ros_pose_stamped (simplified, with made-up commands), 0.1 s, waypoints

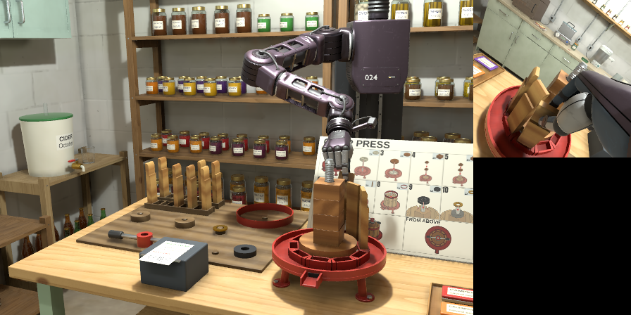R 556 -163 217, 29 8 -95, 92 -28 26, 2, tips 13 29 105, 13 48 106, 6 38 53, -9 36 47, -18 35 43. Base. Camera 1730 -333 526, -97 -7 -22, -7 100 -2
pose: {position: {x: 0.5558, y: -0.1630, z: 0.2168}, orientation: {x: 0.789, y: 0.595, z: 0.141, w: 0.057}}
gripper: {position: 0.0017}
thumb: {thumb_x: 0.0132, thumb_y: 0.0286, thumb_z: 0.1048}
index: {index_x: 0.0133, index_y: 0.0480, index_z: 0.1058}
middle: {middle_x: 0.0057, middle_y: 0.0377, middle_z: 0.0526}
ring: {ring_x: -0.0085, ring_y: 0.0357, ring_z: 0.0472}
little: {little_x: -0.0181, little_y: 0.0347, little_z: 0.0426}
base: {forward: 0.0000, left: 0.0000, turn_left: 0.000}

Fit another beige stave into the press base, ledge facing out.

pose: {position: {x: 0.5663, y: -0.1753, z: 0.2147}, orientation: {x: 0.793, y: 0.595, z: 0.133, w: 0.006}}
gripper: {position: 0.0000}
thumb: {thumb_x: 0.0148, thumb_y: 0.0423, thumb_z: 0.1005}
index: {index_x: 0.0156, index_y: 0.0354, index_z: 0.1007}
middle: {middle_x: 0.0057, middle_y: 0.0377, middle_z: 0.0525}
ring: {ring_x: -0.0079, ring_y: 0.0342, ring_z: 0.0476}
little: {little_x: -0.0177, little_y: 0.0347, little_z: 0.0425}
